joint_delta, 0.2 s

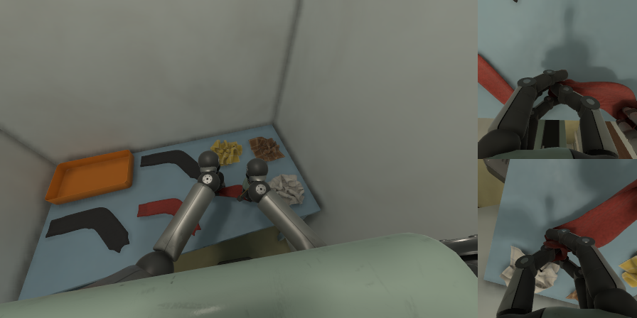R joints 3 7 -31 102 36 -102 -47, 438 -122 882, 2 0 -100, 74 67 2, 0, tips 0 -2 144, 23 -8 142, 0 15 149, -23 -10 141. L joints 13 -3 -33 86 29 -100 99, 490 42 883, -1 1 -100, 8 -100 -1, 0, tips 0 -2 140, 23 6 141, 0 -16 149, -23 7 140. Torso joints 908. Base. Head -9 54. Camera 126 -12 1624, 57 -9 -81, -15 -99 0

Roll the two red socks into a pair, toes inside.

R504500501501498491501500t500522485i500498499m500477491r500499500 L502501498503501495502500t500486491i500500500m500523490r500500500 B500500500
